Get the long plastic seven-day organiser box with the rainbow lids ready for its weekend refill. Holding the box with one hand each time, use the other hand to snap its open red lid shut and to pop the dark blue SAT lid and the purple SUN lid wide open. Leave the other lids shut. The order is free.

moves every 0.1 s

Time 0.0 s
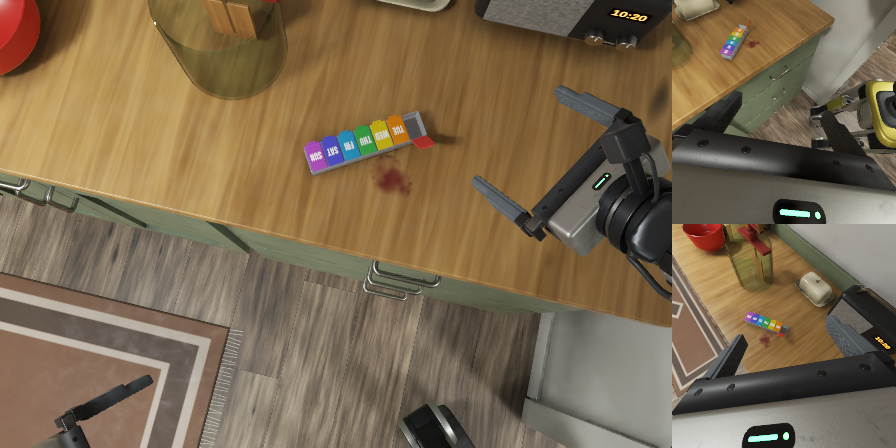C580 R540644300452561563567478571110e618659253 L450660224566563541544512411110e403662140

hold
R497505503
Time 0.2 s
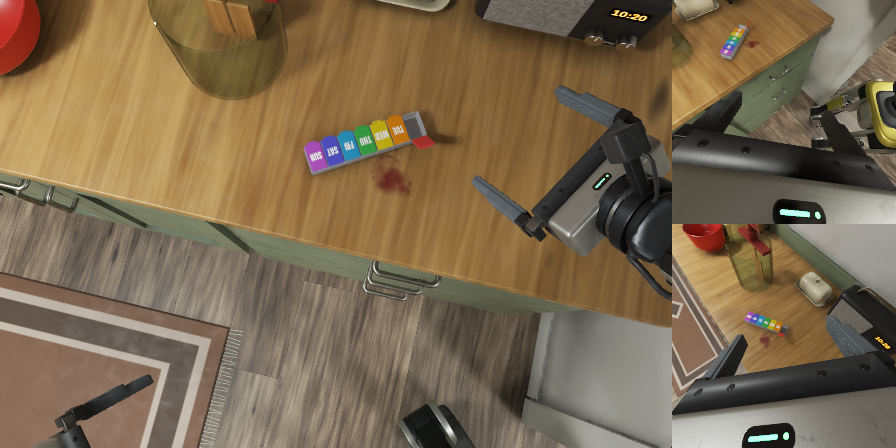C580 R540644300452561563567478571110e618659253 L450660224566563541544512411110e403662140

R492513508500499499500
R485525515497494495500
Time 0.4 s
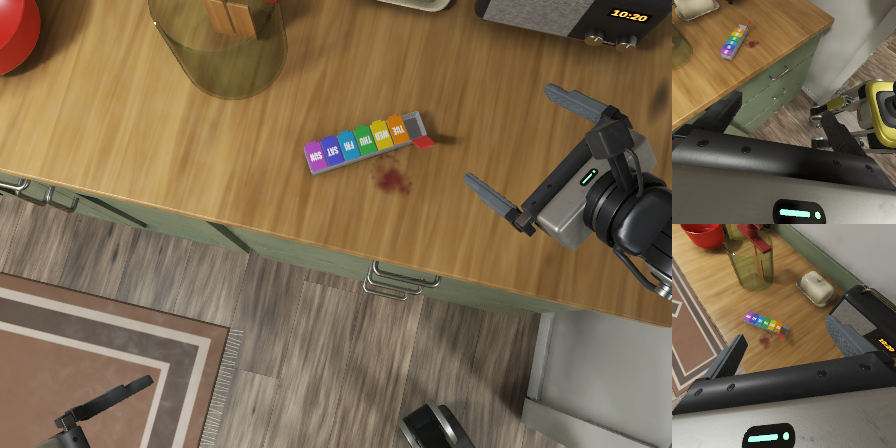C580 R538648302452562562565477573110e618660254 L450660224566563541544512411110e403662140

R479537521495488491493
R475543525493482487500
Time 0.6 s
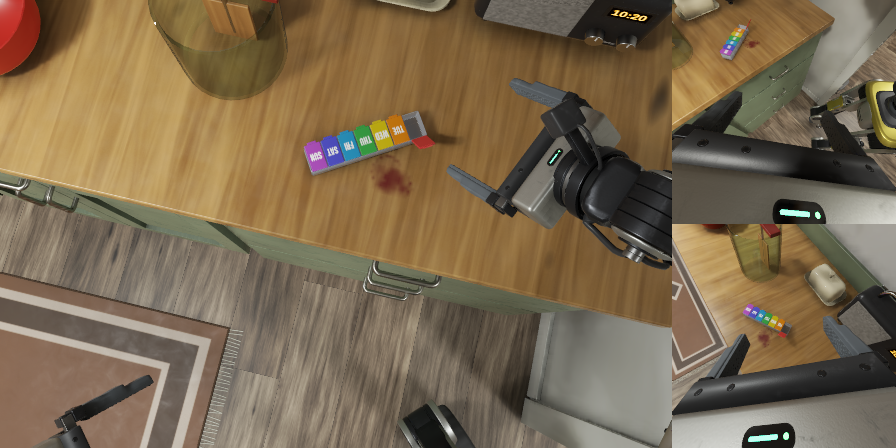C580 R533657307451569554554476580103e614663256 L450660224566563541544512411110e403662140

R474545526491478484488
R474545525490474485500
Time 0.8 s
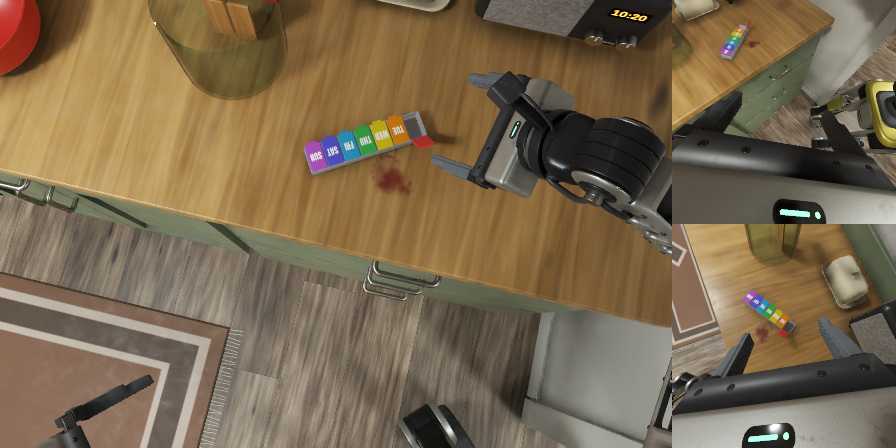C580 R528665312452576543541476588091e606666261 L450660224566563541544512411110e403662140

R475544523490473486487
R477542520490472488500
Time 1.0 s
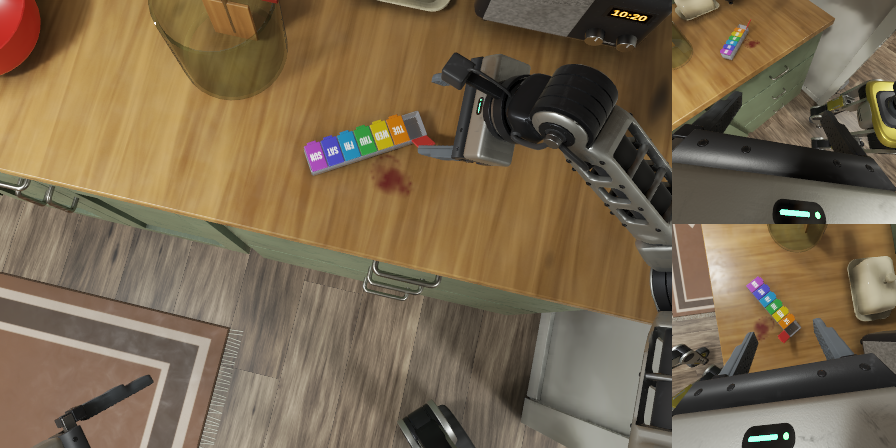C580 R523675317453584527519480596078e596667265 L450660224566563541544512411110e403662140

R478539517490472490500
R481535514491474492490
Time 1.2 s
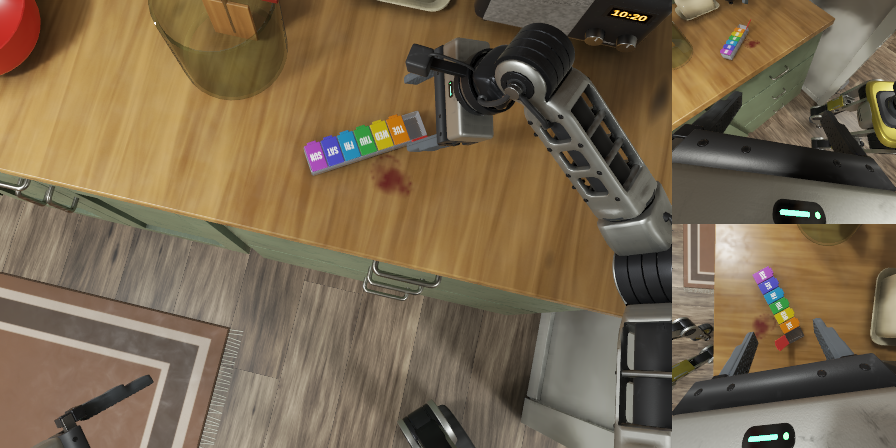C580 R516686321457590506491490599068e586667268 L450660224566563541544512411110e403662140

R484530510492478495500
R486527508493482496500
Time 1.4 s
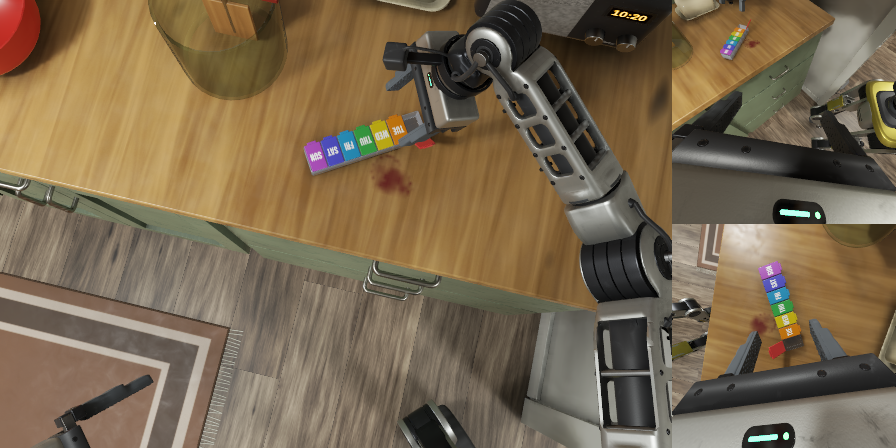C580 R513692323460591493475497597068e576665269 L450660224566563541544512411110e403662140

R488524505495487498500
R489522502498494499500
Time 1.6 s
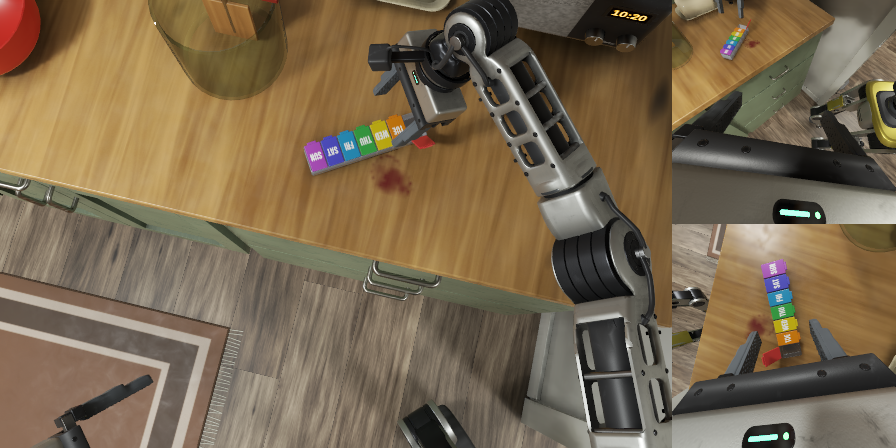C580 R511696324462592487468500595068e567662270 L450660224566563541544512411110e403662140

R494516501500498499500
hold
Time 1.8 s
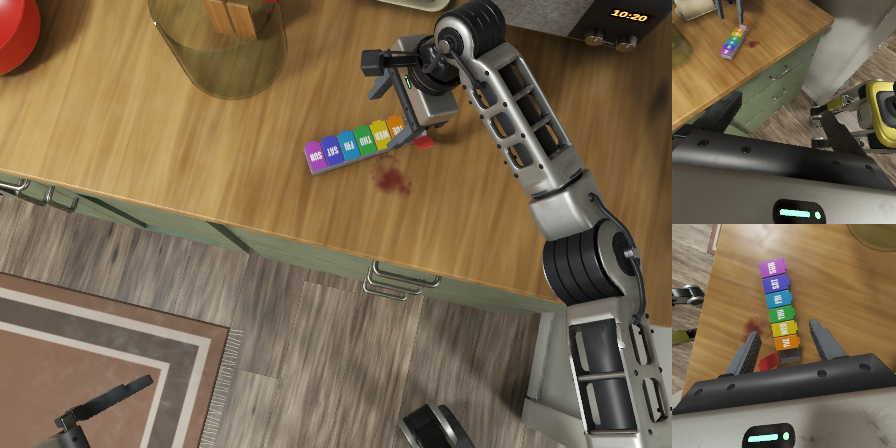C580 R509700324463592486466500594068e564663270 L450660224566563541544512411110e403662140

hold
R500500500
hold
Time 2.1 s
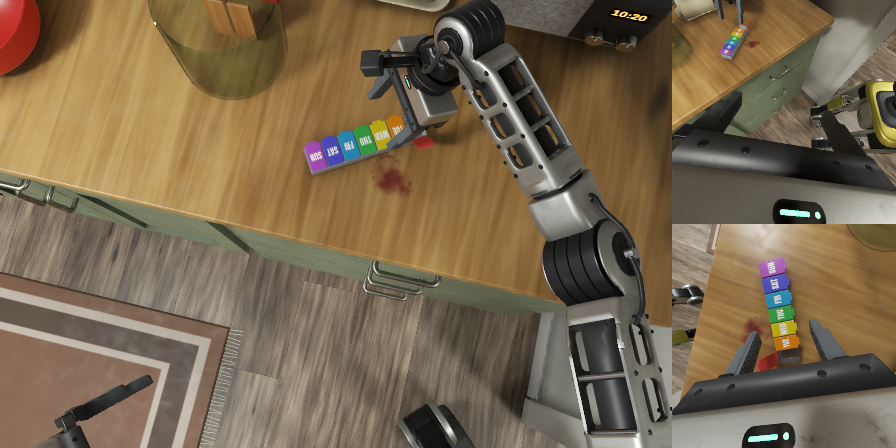C580 R509700324463592487466500594068e564663270 L450660224566563541544512411110e403662140

R498502500
R493510498500501500500
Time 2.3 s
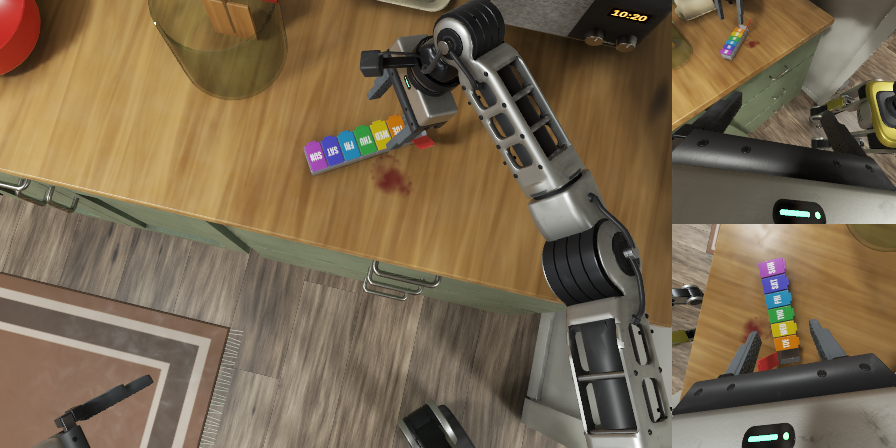C580 R509701324463592487466500594068e564663270 L450660224566563541544512411110e403662140

R488519496500502500494
R486525496
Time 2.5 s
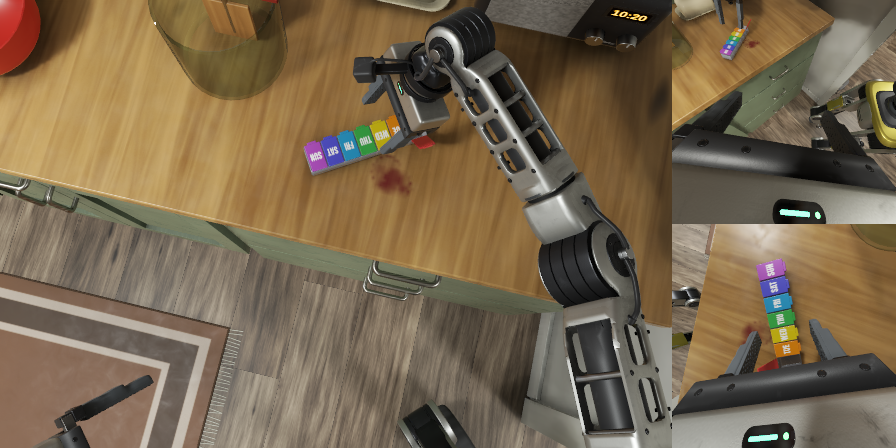C580 R507703323463592487467500595068e564666269 L450660224566563541544512411110e403662140

R487526496
R490522497
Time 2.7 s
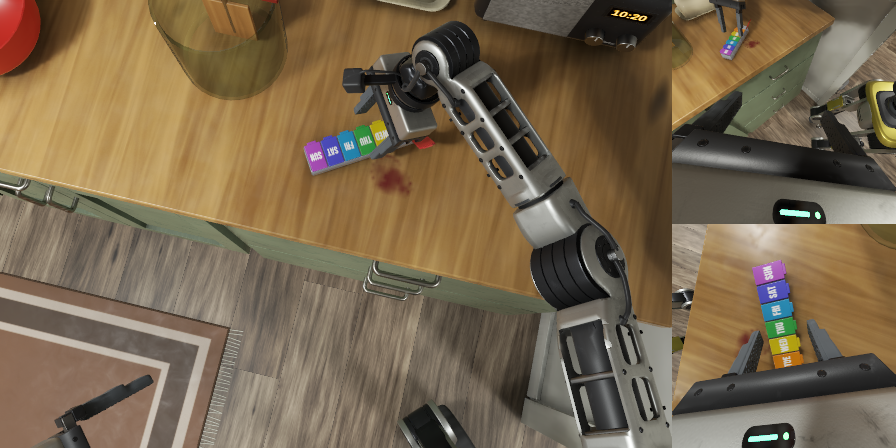C580 R504711322463592487468500595062e562668268 L450660224566563541544512411110e403662140

R493517498
R494512498
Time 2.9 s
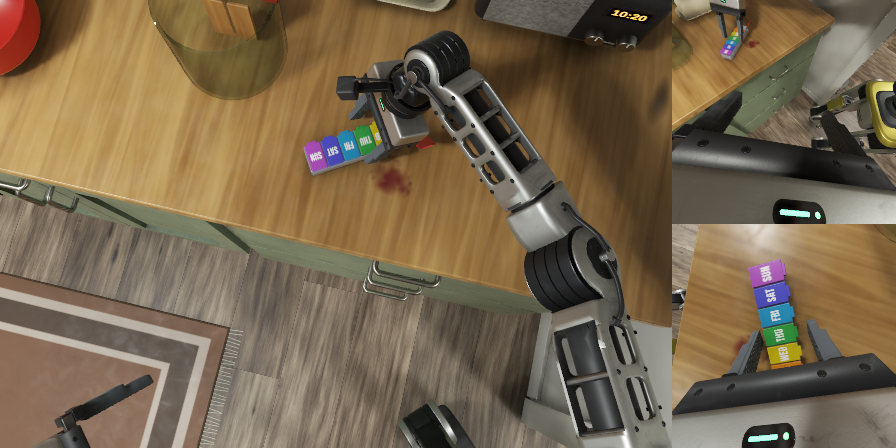C580 R502714322463592487468500595062e561670268 L450660224566563541544512411110e403662140

R496508499
R499504500
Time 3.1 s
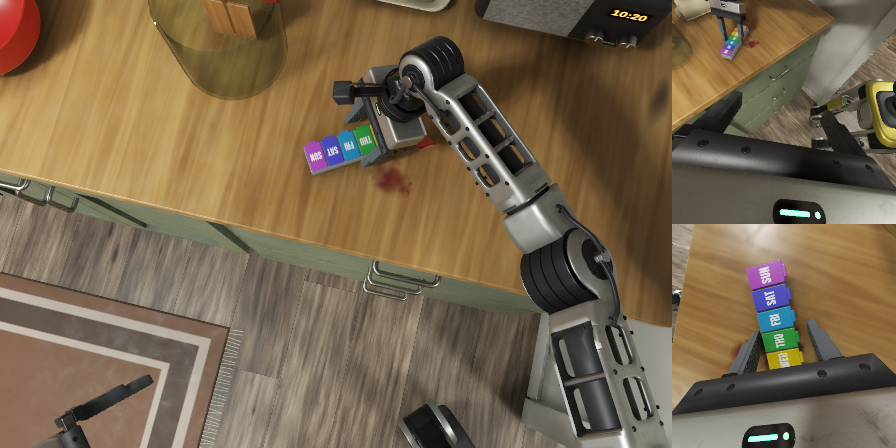C580 R501716321463592487468500595062e560670268 L450660224566563541544512411110e403662140

hold
hold
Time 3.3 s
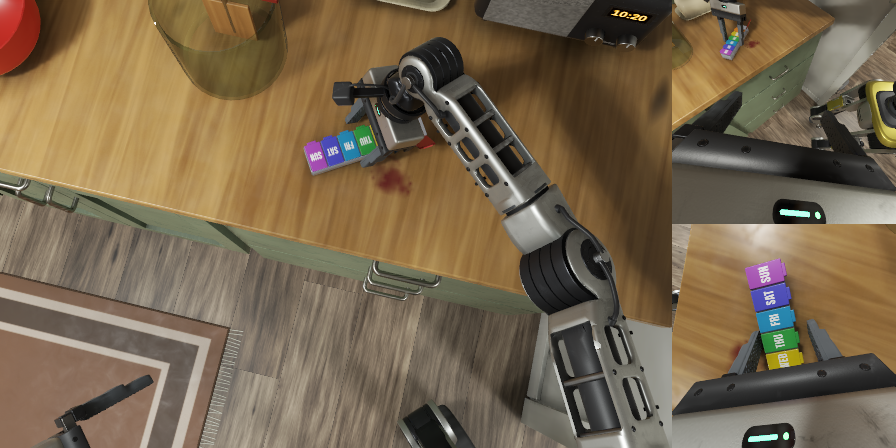C580 R501717321463592487468500595062e560671268 L450660224566563541544512411110e403662140

R500499500500500500460
R500499500500500500460
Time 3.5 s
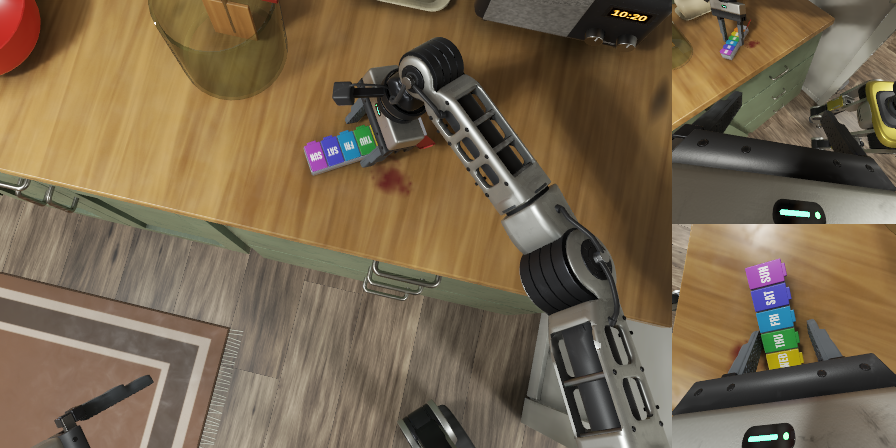C580 R501717321463592487468500595054e560671268 L450660224566563541544512411110e403662140

R500500500500500500460
R500500500500500500490
R500500500500500500490
R500500500500500500490
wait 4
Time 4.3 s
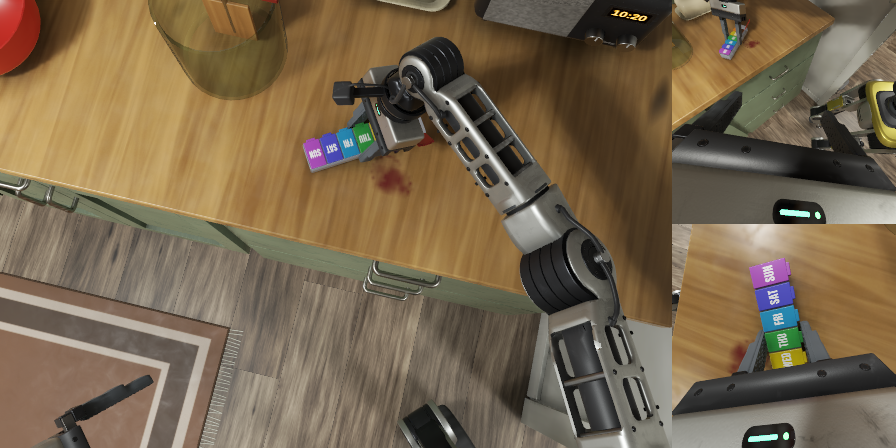C580 R501717321463592487468500595045e560671268 L450660224566563541544512411110e403662140

R500495500 L506504506
R501489499 L514510513500500498482
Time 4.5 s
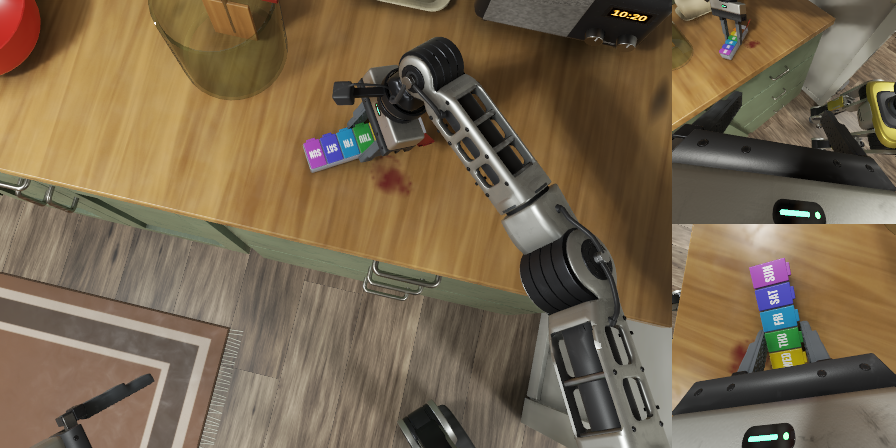C580 R501716321463592487468500595045e560670268 L451661225566563542544513411110e403662141

R502484498500503500500 L522516520501499495500
R504482496500507500500 L528519525502497493460
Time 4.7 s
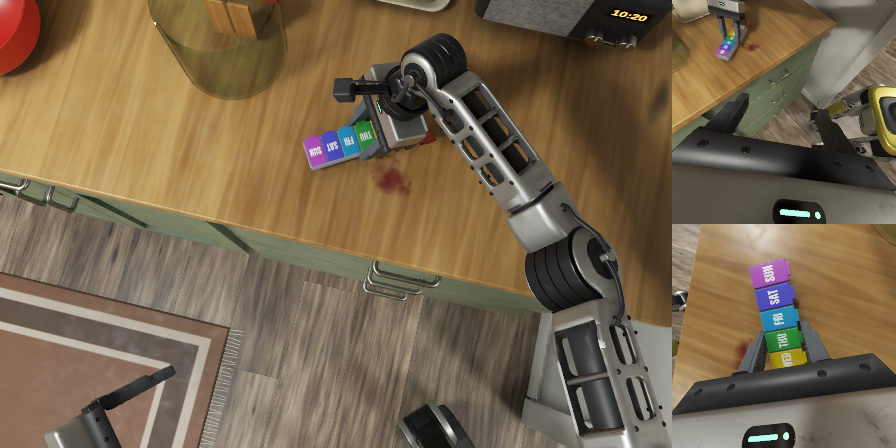C580 R501713321463592488469500595045e562670268 L454663228567561542544512411093e403664144

R506482495501516500500 L533521527502496490468
R507484494501525500500 L534522528502496488467
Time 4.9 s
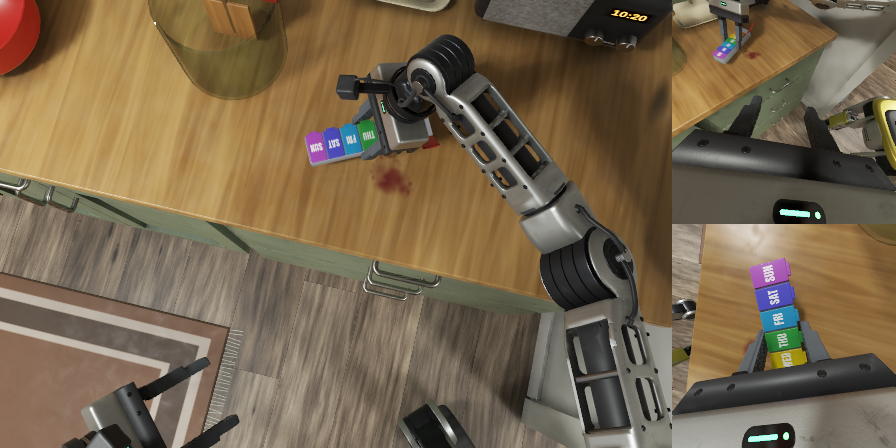C580 R503708320462592493481499598045e568671268 L463669236571555545548509413060e404668148

R508487492501530499500e529512496 L533520526503497488500
R509488492501531499500 L532519524503497489476
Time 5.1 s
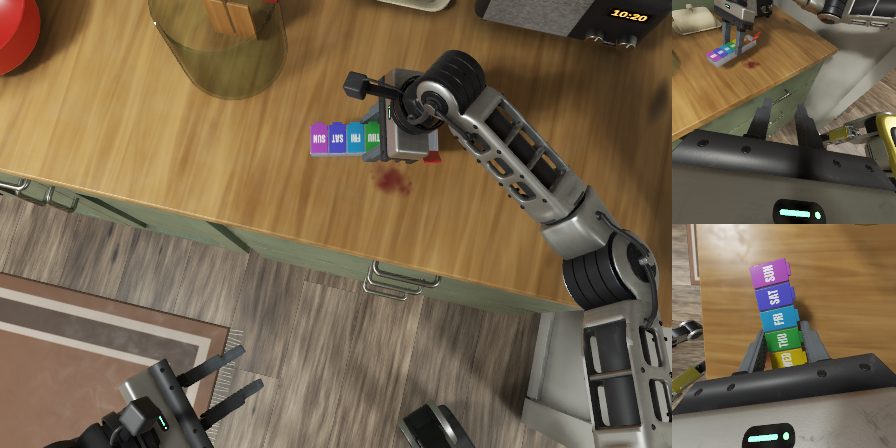C580 R504706319461592500497498600045e575674268 L469673240573549547550507414033e406673152

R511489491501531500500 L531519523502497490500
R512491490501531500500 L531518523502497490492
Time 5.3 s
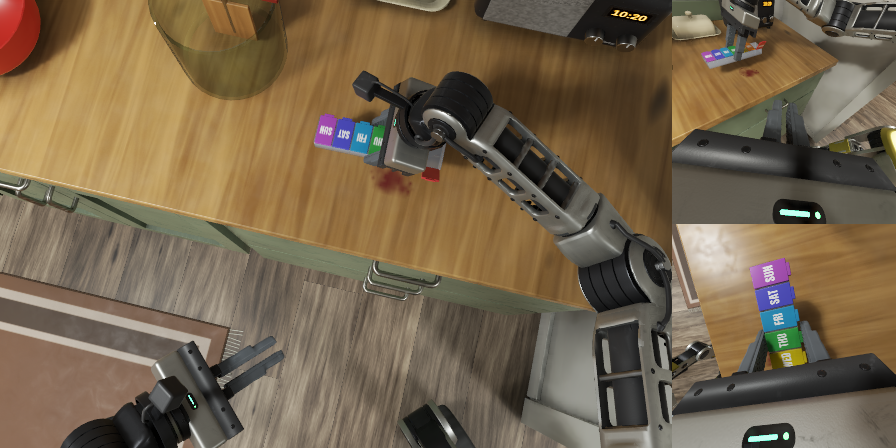C580 R507703316464592513527497596045e580675267 L477678247577540550553504415009e409678156

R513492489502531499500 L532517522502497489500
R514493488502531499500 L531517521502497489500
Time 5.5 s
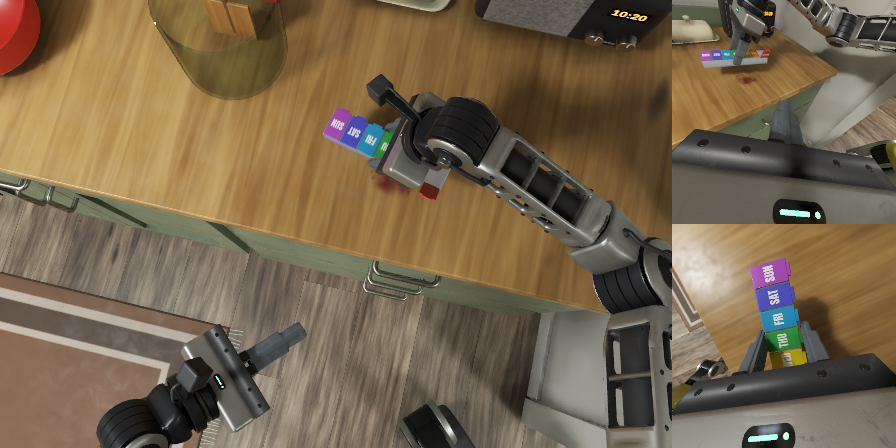C580 R510701314469592523549495587045e585676266 L484682252579533552555501416000e412684160

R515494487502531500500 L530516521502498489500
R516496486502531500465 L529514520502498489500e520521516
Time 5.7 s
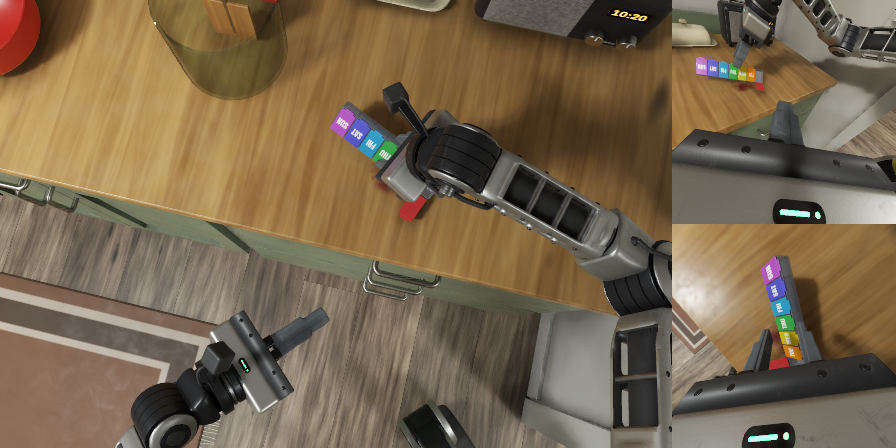C580 R513700311475592532568493573035e587676265 L491685257581526553556497417000e417689164

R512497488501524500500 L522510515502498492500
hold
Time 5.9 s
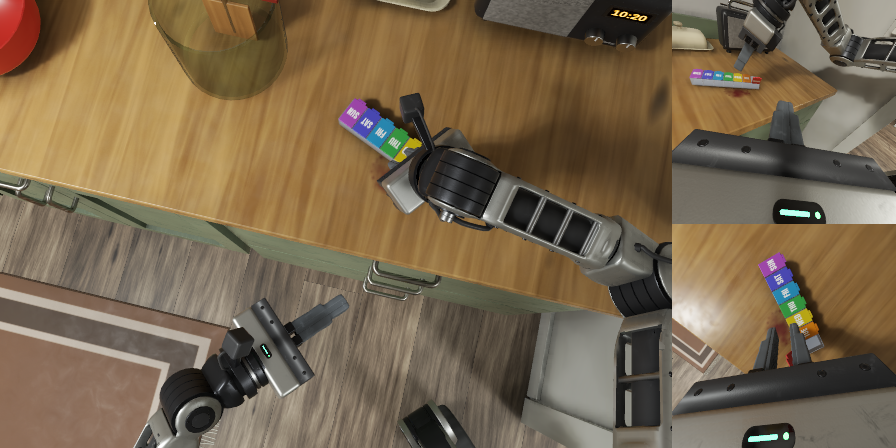C580 R516699308482591537581492558002e589676265 L497688260581520555557495418000e420693167

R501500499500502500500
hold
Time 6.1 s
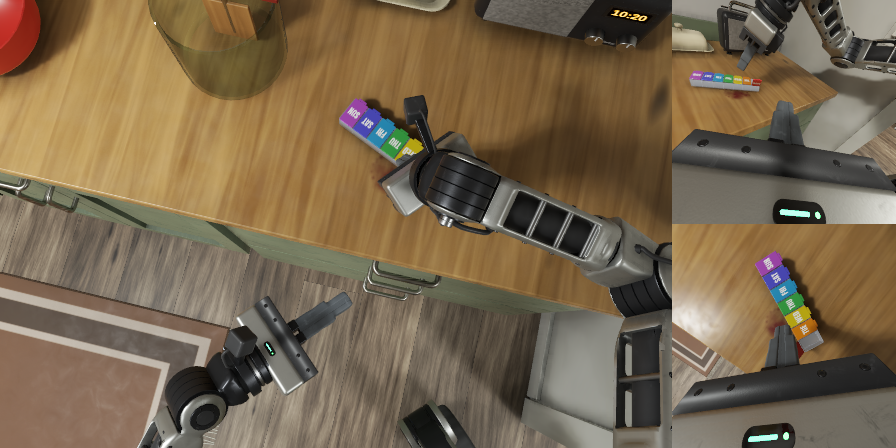C580 R516699308482591537582493557000e589676265 L497688261581519555557495418000e421693167

L500500500
R501500502499499500540
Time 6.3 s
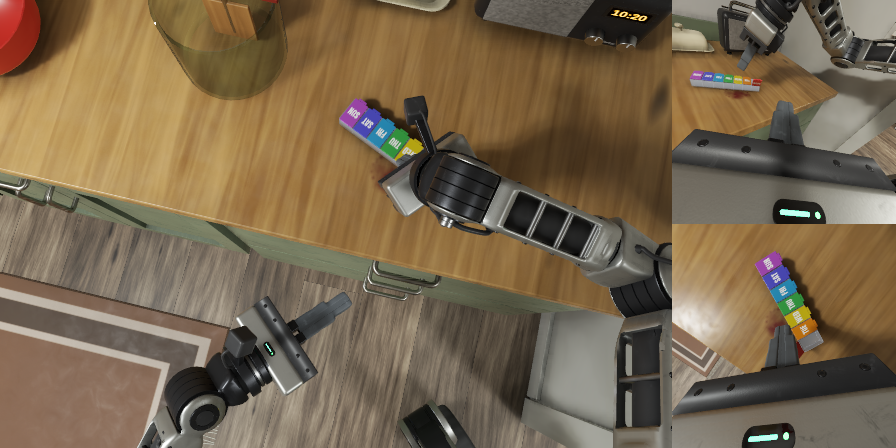C580 R517699308482591538582492557000e589676265 L497688261581519555557495418000e421693167

R504499508498498501540
R506498513496495503540
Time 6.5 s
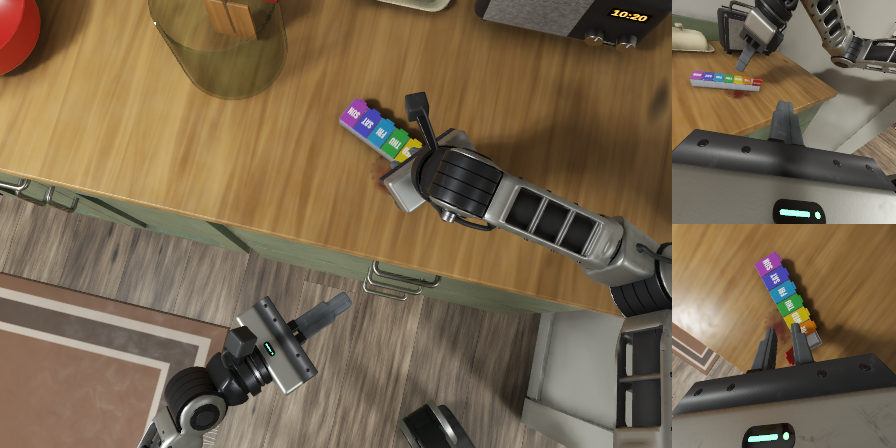C580 R517699309482591536581493558021e589676265 L497688261581519555557495418000e421693167

R507500514493491506527
R506502513490488507500
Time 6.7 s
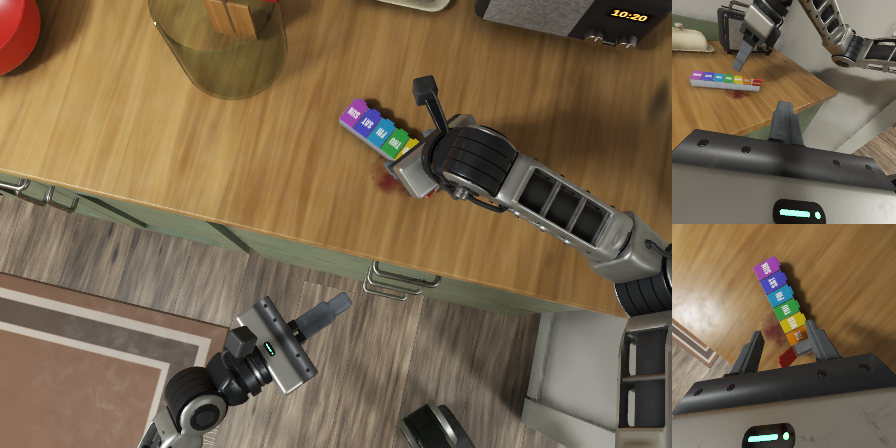C580 R519699313475592530577500563063e591676264 L497688261581519555557495418000e421693167

R504503511489488508500
R501505510490488508500
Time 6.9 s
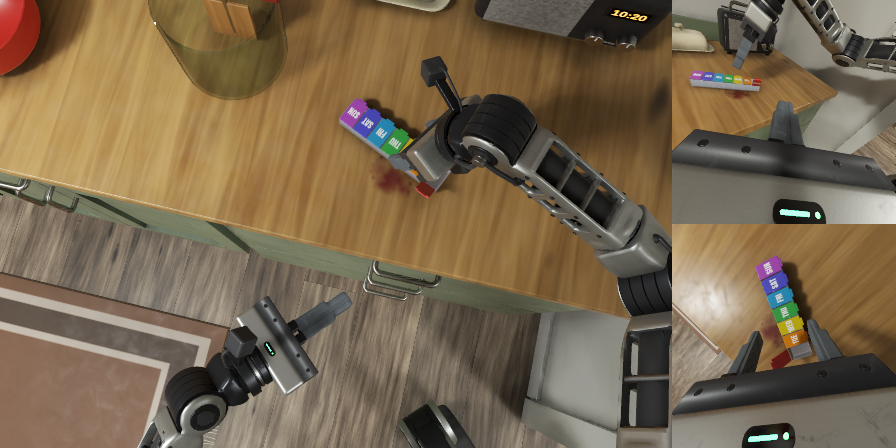C580 R520699315468593519571510570063e591675265 L497688261581519555557495418000e421693167

R500509509491488508500
R497515508493490507500
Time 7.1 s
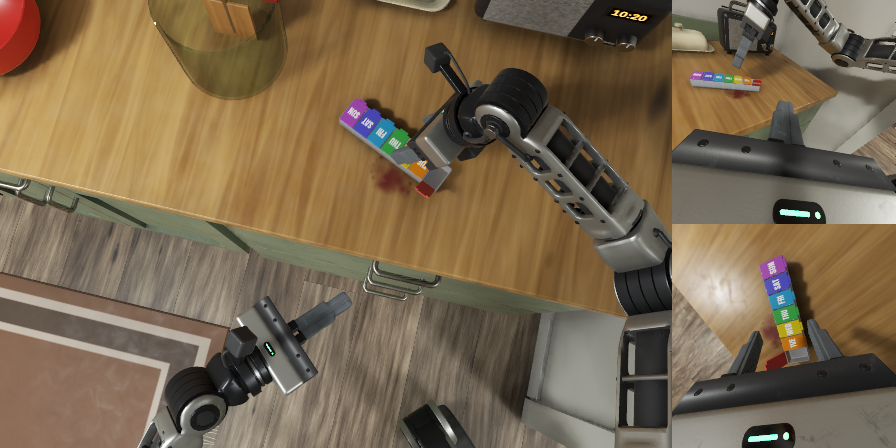C580 R520701317461592509563520575063e589675265 L497688261581519555557495418000e421693167

R492523507496495503500
R490526505
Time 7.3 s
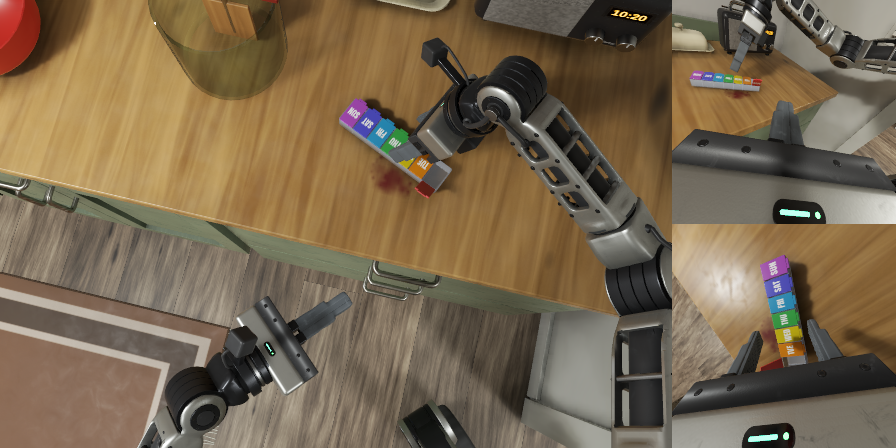C580 R518706319458591504559524577063e587677265 L497688261581519555557495418000e421693167

R490523503500500500500
R492517501
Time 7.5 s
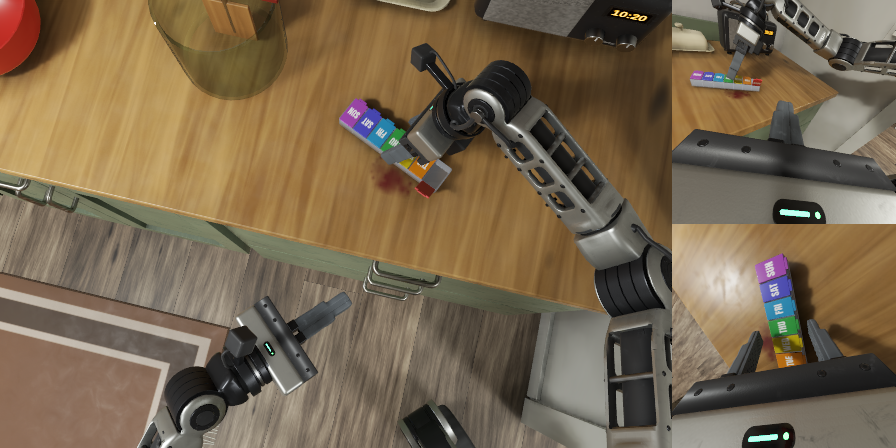C580 R516711320458591503559525577063e585679265 L497688261581519555557495418000e421693167

R494512501
R497508500
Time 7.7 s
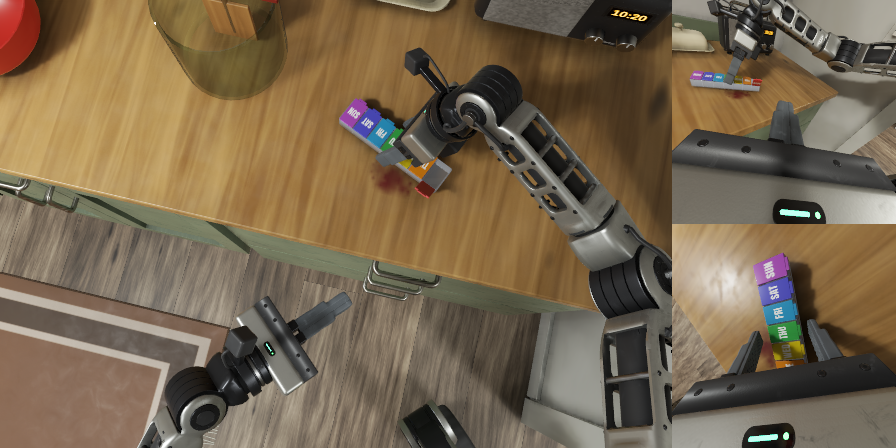C580 R514714320458591503559525577063e584680265 L497688261581519555557495418000e421693167

R499504500
hold
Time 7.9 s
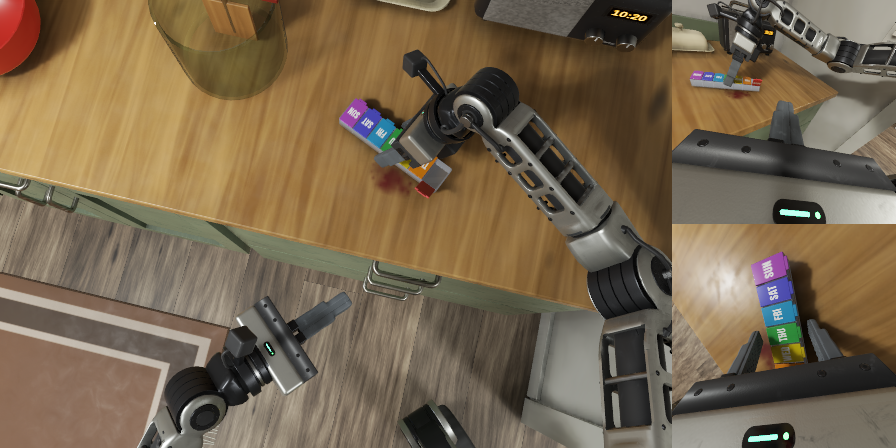C580 R514715320458591503559524577063e584680265 L497688261581519555557495418000e421693167

hold
R500500500500500500460
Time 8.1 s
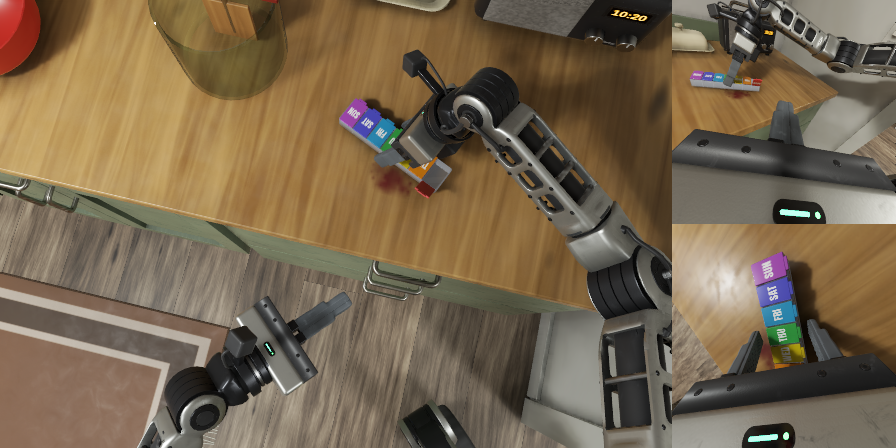C580 R514715320458591503559524577063e584680265 L497688261581519555557495418000e421693167

R500500500500500500460
R500500500500500500460
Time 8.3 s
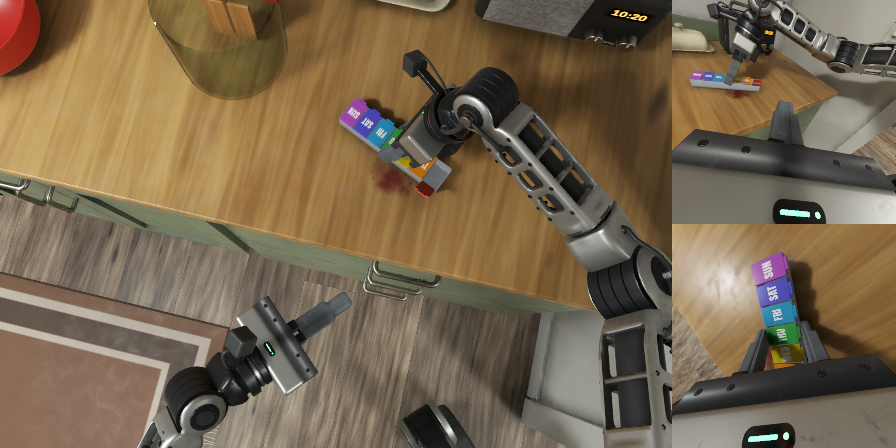C580 R514715320458591504559524577044e584680265 L497688261581519555557495418000e421693167

R500500500500500500490
R500500500500500500490
R500500500500500500490
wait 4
R500492499 L505503502
